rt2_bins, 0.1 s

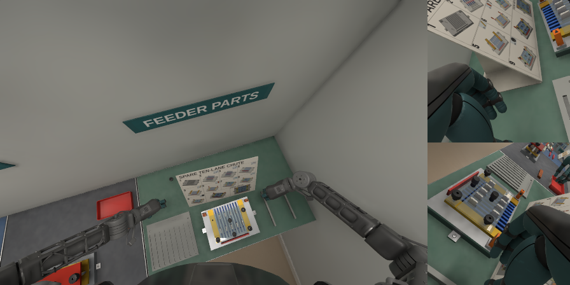R 247 -301 139, 0 0 -100, -38 93 0, 28, tips 15 25 124, 24 68 125, 7 69 125, -10 40 66. L 174 292 128, 0 0 -100, -63 78 0, 36, tips 15 -21 124, 24 -72 125, 6 -72 125, -10 -41 66. Base. Head 0 69. Camera 216 0 992, 36 0 -93, 0 -100 0

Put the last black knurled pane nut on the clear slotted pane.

0 128 128 128 128 128 128 181 128 128 128 128 128 128 128 128 128 128 128 128 144 137 127 128 128 140 159 128 128 128 128 128 128 128 128 128 128 128 128 128 128 128 128 128
